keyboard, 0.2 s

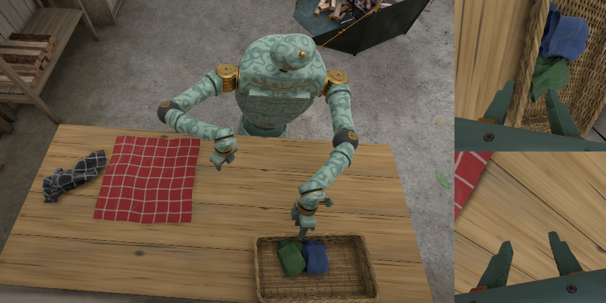R -5 990 478, -1 100 0, 68 1 73, 50. L 285 993 206, 0 93 -37, 1 -37 -93, 44. Base. Camera 1900, 1 88 48, 100 -1 0

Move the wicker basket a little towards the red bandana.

L> a1 f13 s5
